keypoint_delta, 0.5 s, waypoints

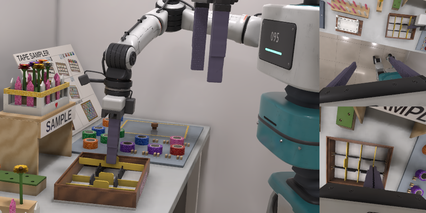R -95 403 1198, -4 100 0, 10 0 100, 2. L 91 122 897, 0 100 0, -14 0 99, 128. Camera 458, 1 21 98, 100 -6 0

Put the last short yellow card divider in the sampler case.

R496517501506500504505500495 L500500500498500500501501500
